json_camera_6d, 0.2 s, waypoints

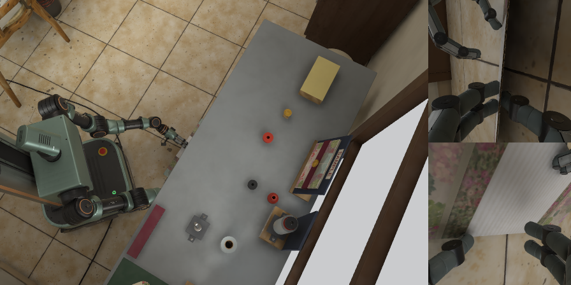R -116 133 2195, 11 -44 89, 25 -85 -46, 57, tips 0 -38 145, 12 36 147, -12 36 147. L -174 17 2196, 71 56 43, -49 -4 87, 0, tips 0 7 145, 12 -6 146, -12 -7 146. Base. Camera 2189, 1 -28 -96
{"right": {"position": [-0.116, 0.133, 2.195], "rotation": [-0.960, -0.279, -0.014, 0.255, -0.853, -0.455], "gripper": 0.057, "thumb": [0.000, -0.038, 0.145], "index": [0.012, 0.036, 0.147], "middle": [-0.012, 0.036, 0.147]}, "left": {"position": [-0.174, 0.017, 2.196], "rotation": [-0.503, 0.828, -0.247, -0.491, -0.038, 0.870], "gripper": 0.000, "thumb": [0.000, 0.007, 0.145], "index": [0.012, -0.006, 0.146], "middle": [-0.012, -0.007, 0.146]}, "base": [0.000, 0.000, 0.000]}

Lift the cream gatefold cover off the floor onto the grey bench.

{"right": {"position": [-0.116, 0.130, 2.185], "rotation": [-0.961, -0.276, -0.007, 0.248, -0.854, -0.457], "gripper": 0.057, "thumb": [0.000, -0.037, 0.146], "index": [0.012, 0.036, 0.147], "middle": [-0.012, 0.036, 0.147]}, "left": {"position": [-0.175, 0.018, 2.197], "rotation": [-0.503, 0.828, -0.246, -0.491, -0.040, 0.870], "gripper": 0.000, "thumb": [0.000, -0.015, 0.131], "index": [0.012, 0.013, 0.136], "middle": [-0.012, 0.012, 0.137]}, "base": [0.000, 0.000, 0.001]}
